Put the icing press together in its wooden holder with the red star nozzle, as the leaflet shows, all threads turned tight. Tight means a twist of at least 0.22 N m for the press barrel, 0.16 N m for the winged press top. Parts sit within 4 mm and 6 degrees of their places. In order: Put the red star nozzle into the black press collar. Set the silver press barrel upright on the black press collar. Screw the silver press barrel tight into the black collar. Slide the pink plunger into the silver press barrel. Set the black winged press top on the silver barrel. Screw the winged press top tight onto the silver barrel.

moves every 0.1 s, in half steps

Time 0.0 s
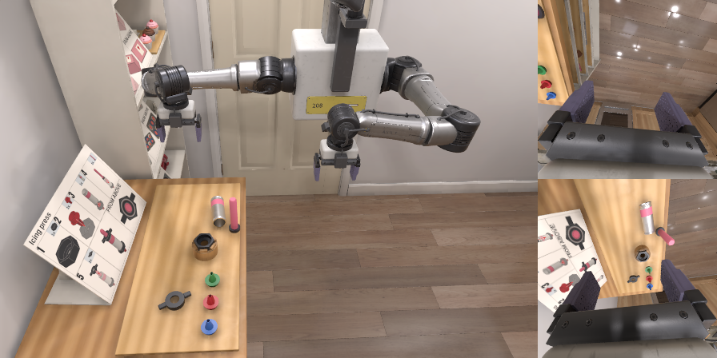C540 R438668497500600500600500505094e408658564 L550684475500600500600500505094e630650486

R500500500500500500476 L500500500500500500460
R503502499498498499500 L504502498500498500460
R506508499495498497500 L510504495500498500460
R513516499490494494500 L523512486502494501500
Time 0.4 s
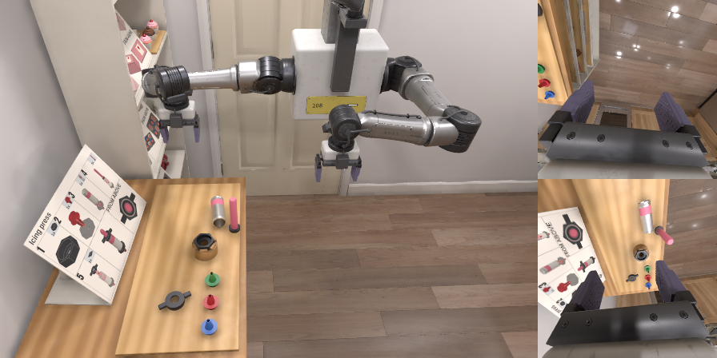C540 R439670497501600498600499507076e408659565 L551685474500600500600500507089e630650487

R523524498484492488500 L535518477501490503500
R529532495477488483500 L549524467501486503466
R532538494473486483500 L560528460501484503500
R535540493470486484500 L565532456501482503500
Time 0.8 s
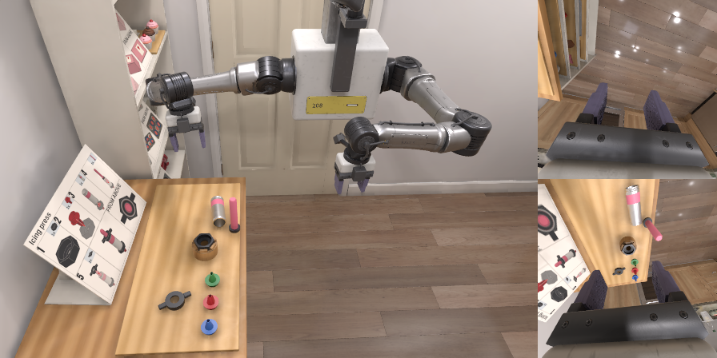C540 R445677496513597481598490517070e409669569 L562690466498600501598502517053e639654488

R535538493470486484500 L567534457500482504500
R534538495470486484500 L568534455500482504500
R534538495469486485500 L568534455502482504500
R535538493469486485500 L568532455502480504500
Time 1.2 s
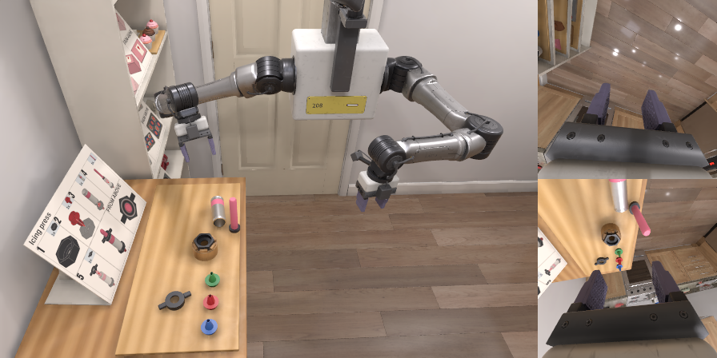C540 R452685494527589462594484530070e412684575 L576697457495600501595505530050e650659491

R535536493469488485500e529572537 L567532457502480504500
R534536495468488487500 L567532457501482503500
R533536497469488490500 L567534457501482503500e534510517
R534536495467488489500 L568534455502482504500
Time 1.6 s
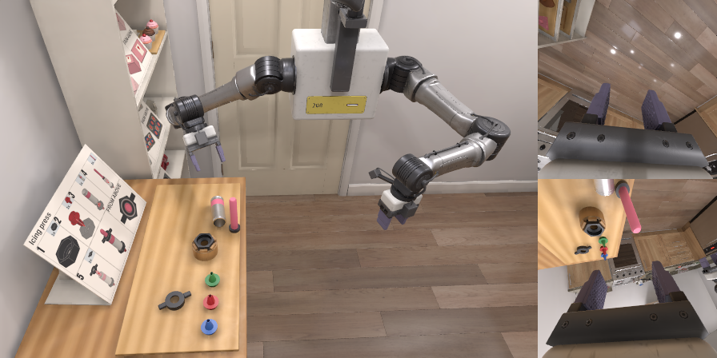C540 R459692493538575446590485542070e419700583 L590704448492600502590507543050e659663495

R534536495467490489500 L568532455502482504500
R533536497467490489500 L567532457502482504500
R533534497466490490500 L567534457501482503500
R531532496468492492500 L561530458501482503500
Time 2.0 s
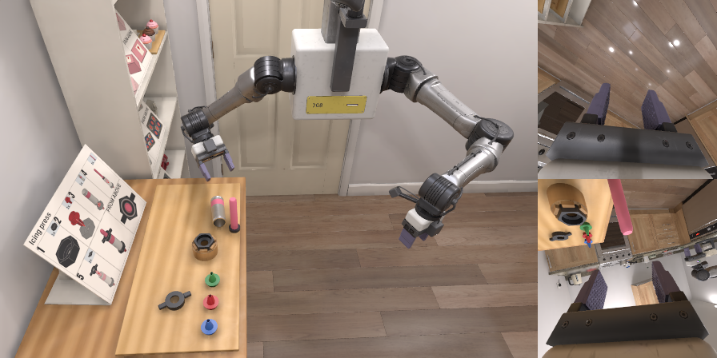C540 R466700492547557433585490551070e432715591 L604711438489599502583508555050e664666498

R528530496470494491500 L553526465502484501500
R520524498478496493500 L538518474502490501500
R514516500486498496500 L524512484502494501500
R507508500492498497500 L511506490
